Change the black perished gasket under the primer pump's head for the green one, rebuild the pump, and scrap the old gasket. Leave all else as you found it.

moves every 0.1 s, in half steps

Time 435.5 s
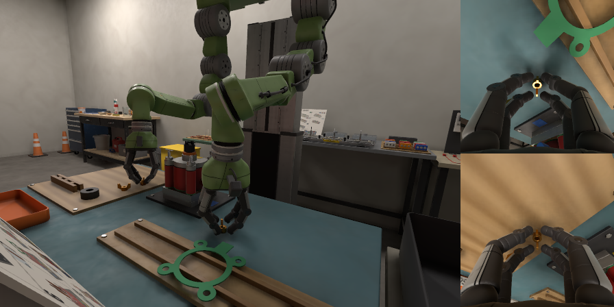C511 R434558426503599486598500520011t519486646i518514647m482514647r482487647e476499498 L500560362497599514402500481011t519513646i518486647m482486646r482513646e542476416

R501492503 L502492501
R501484503t500497500i500503500m500502500r500497500 L503484499t500503500i500497500m500497500r500503500
R501474504t500492500i500508500m500508500r500492500 L501472498t500509500i500492500m500492500r500509500
R500464506t500487500i500513500m500513500r500486500 L501468498t500514500i500487500m500487500r500514500
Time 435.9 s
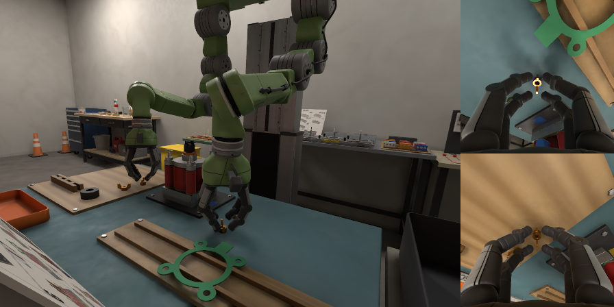C511 R434555426503599486598500520017t519483647i518516647m482516647r482484647e477499498 L500557361497599514402500481017t519517647i518483647m482483646r482516646e542475416

R506458502502506501500t500484500i500517500m500517500r500483500 L503476499t500516500i500483500m500483500r500517500
R514456496503514499500t500483500i500518500m500518500r500482500 Lt500517500i500482500m500482500r500518500
R520440490504522499500t500482500i500519500m500519500r500482500 Lt500517500i500481500m500481500r500518500
R525426487504528499500t500482500i500519500m500519500r500481500 Lt500518500i500481500m500481500r500519500
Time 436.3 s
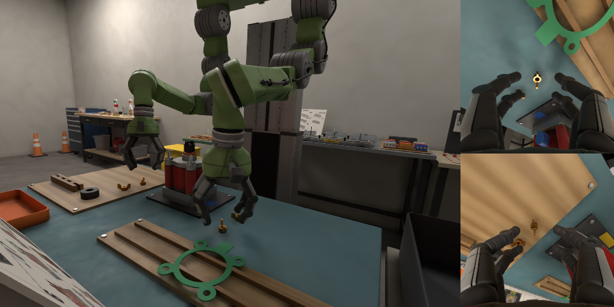C511 R436545426502599488599500511059t519462647i518537647m482537647r482463647e476497497 L500554361497599514402500481059t519538647i518463647m482463647r482537647e542474416

R530416487506532500500t500482500i500519500m500519500r500481500 Lt500518500i500481500m500481500r500519500
R532414487507534498500t500485500i500516500m500516500r500484500 Lt500518500i500481500m500481500r500519500
R535418484507534498500m500510499r500490499 Lt500515500i500484500m500484500r500516500
R538428481505534497500e495458471
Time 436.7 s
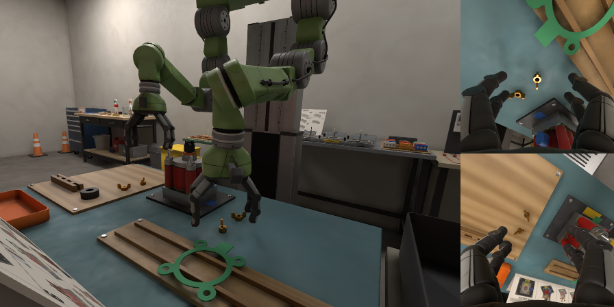C511 R442527422499600492599499487099t519442647i518557647m482557647r482443647e475493492 L500554361497599514402500481105t519561647i518440647m482440647r482560647e542474416

R543442478505530497500e500452475 Li500495499
R550454474505528497500e502454475
R558468471505524497500e506464475
R563482468504522499500e508472475
